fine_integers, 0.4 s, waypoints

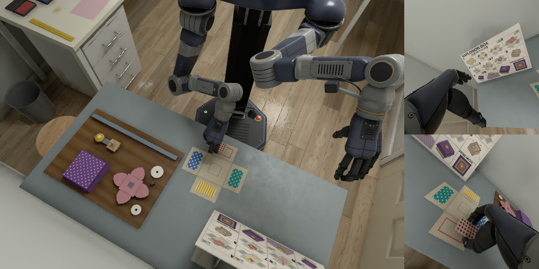R 425 -81 49, 2 -1 -100, 96 -29 2, 39, tips 16 20 124, 24 74 125, 6 74 125, -10 41 61, -21 40 56. L 557 234 380, 0 0 -100, -100 0 0, 96, tips 15 12 123, 21 -106 124, 4 -106 125, -13 -107 122, -28 -104 102. Base. Camera 854 -92 1020, -43 -5 -90, -14 99 1
42460,-8142,4928,25098,18572,105,3904,1552,1954,12396,2402,7361,12492,631,7356,12503,-955,4109,6137,-2092,4010,5584,55663,23378,38029,22215,-22212,-39,9600,1506,1200,12308,2110,-10566,12423,401,-10620,12530,-1254,-10690,12154,-2814,-10437,10222,0,0,0

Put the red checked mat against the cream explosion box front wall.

42739,-5085,3894,25113,18660,183,2414,1508,2344,12383,2382,7132,12459,625,7132,12449,-963,4122,6104,-2059,4012,5592,55627,23402,38045,22204,-22204,-19,9600,1505,1200,12308,2110,-10566,12423,401,-10620,12530,-1254,-10690,12154,-2814,-10437,10222,-2,0,-2
